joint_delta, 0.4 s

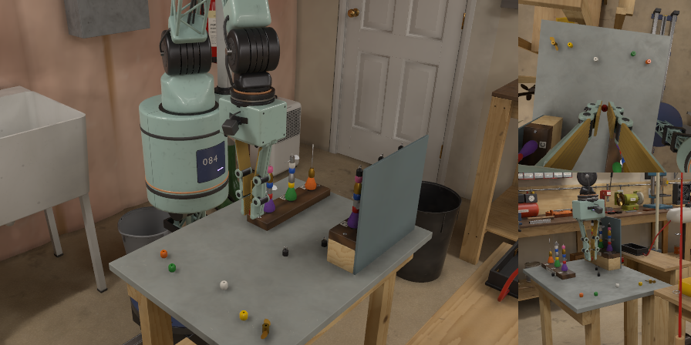R joints 28 33 116 -1 31 63, 631 -320 122, 1 -2 -100, -100 0 -1, 15. Torso joints 147. Camera 1332 -1043 682, -62 66 -43, 73 69 1

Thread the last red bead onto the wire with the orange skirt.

R439439551511521551495
